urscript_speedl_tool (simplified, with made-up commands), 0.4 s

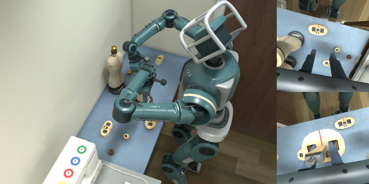R 36 1320 1192, 38 91 -14, -35 0 -94, 29. L 47 1280 1001, 0 100 1, -35 1 -94, 36. Base. Camera 1567, 0 78 63, 100 0 0

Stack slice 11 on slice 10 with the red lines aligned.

right: speedl(in_tool([-0.004, 0.000, 0.008, 0.00, 0.00, 0.00]), a=5)
right: rq_move(192)
left: speedl(in_tool([0.000, 0.000, 0.000, 0.00, 0.00, 0.00]), a=5)
left: rq_move(173)
set_base([0.000, 0.000, 0.000])
